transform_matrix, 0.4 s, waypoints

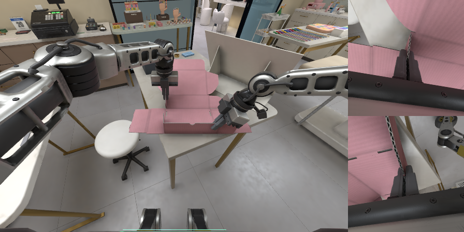R 399 -158 56, 0 40 -92, -100 0 0, 3. L 571 40 61, -4 0 -100, 0 -100 0, 2. Base. Head 0 49. Camera 118 0 435, 66 0 -75, 0 -100 0
right matrix: 0.003 -1.000 -0.004 0.399 -0.917 -0.005 0.398 -0.158 -0.398 0.002 -0.917 0.056; gripper: 0.003
left matrix: 0.999 0.004 -0.039 0.571 0.004 -1.000 0.005 0.040 -0.039 -0.005 -0.999 0.061; gripper: 0.002
base: 0.000 0.000 0.000
head: 0.001 0.850

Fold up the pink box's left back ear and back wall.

right matrix: 0.011 -1.000 -0.004 0.399 -0.914 -0.012 0.406 -0.157 -0.406 -0.001 -0.914 0.055; gripper: 0.000
left matrix: 0.977 0.004 0.211 0.556 0.003 -1.000 0.004 0.041 0.211 -0.003 -0.977 0.063; gripper: 0.000
